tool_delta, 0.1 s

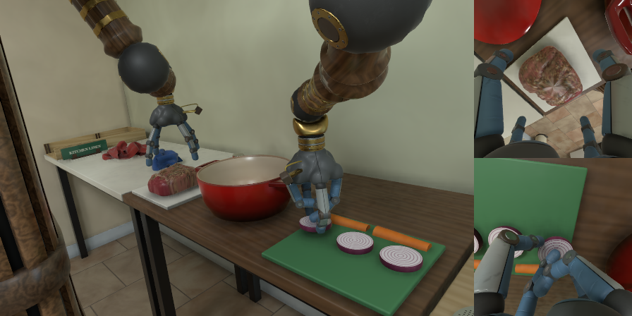R 150 374 728, 0 100 0, -4 0 100, 69, tips 0 -37 176, -25 0 114, 1 52 179, 6 0 165. L -261 272 1161, 0 100 0, 77 0 -64, 195, tips 0 110 179, 110 0 179, 0 -110 179, -110 0 179. Base. Camera 416, -3 26 96, 99 11 0

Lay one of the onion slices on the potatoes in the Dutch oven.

R500500468500500507485t500506497i500500499m500490497r500500500 L500500500 B500500500
